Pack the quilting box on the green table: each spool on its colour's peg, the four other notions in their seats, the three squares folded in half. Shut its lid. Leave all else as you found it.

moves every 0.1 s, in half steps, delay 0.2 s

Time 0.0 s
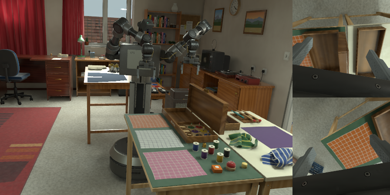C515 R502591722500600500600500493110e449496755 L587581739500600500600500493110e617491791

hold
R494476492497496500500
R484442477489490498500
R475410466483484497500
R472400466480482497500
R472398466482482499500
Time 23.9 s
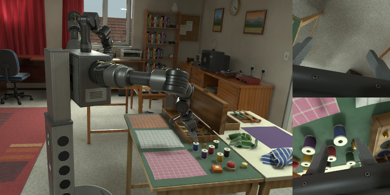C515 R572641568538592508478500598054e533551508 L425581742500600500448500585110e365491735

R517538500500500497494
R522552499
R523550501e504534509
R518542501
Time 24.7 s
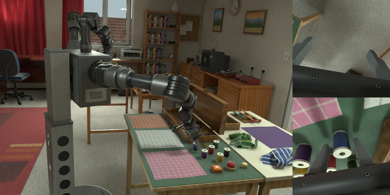C515 R577653568539592509478500598048e535558510 L425581742500600500448500585110e365491735

R500498500500500500494
hold
hold
hold
R500500500500500500494
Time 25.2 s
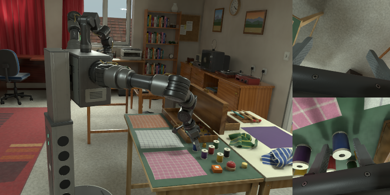C515 R577654568539592509478500598048e535558511 L425581742500600500448500585110e365491735

hold
R500500500500500500494
hold
R500500500500500500494
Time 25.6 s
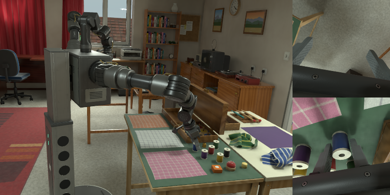C515 R577654568539592509478500598036e535558511 L425581742500600500448500585110e365491735

hold
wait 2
R500486500
R501472502
R507452510
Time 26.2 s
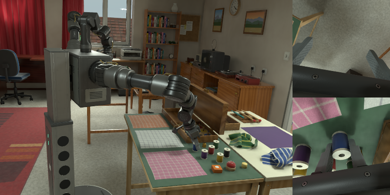C515 R577654568539592509478500598031e535558511 L425581742500600500448500585110e365491735

R513442521
R524434540
R537432557
R547444572
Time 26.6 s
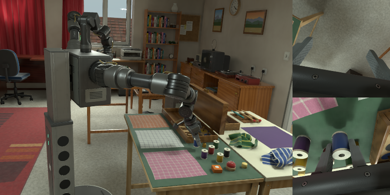C515 R579645570539592509478500598031e536554512 L425581742500600500448500585110e365491735

R552458581e536468587
R556472588
R558482589500500500500
R556496588
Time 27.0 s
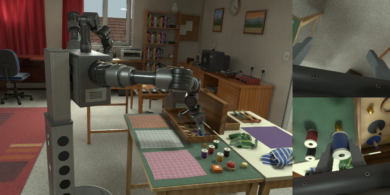C515 R586635582538592509478500598031e540550523 L425581742500600500448500585110e365491735

R555504586
R549510574
R539514561
R525518541
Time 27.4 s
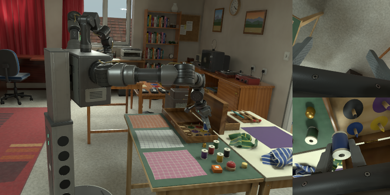C515 R597634598538592508478500598031e546548541 L425581742500600500448500585110e365491735

R515520524
R507514510
hold
hold
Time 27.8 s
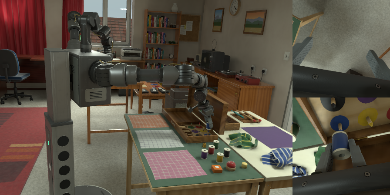C515 R603637608538592508478500598031e548551552 L425581742500600500448500585110e365491735

hold
R500502500
R500506500e500496503
R500510500
R500512500
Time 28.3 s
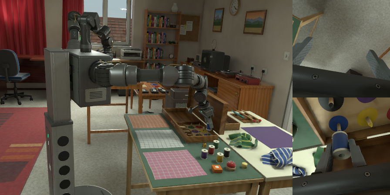C515 R603638608538592509478500598031e548552553 L425581742500600500448500585110e365491735

R500512500
R500512500
R499510498
R499510498
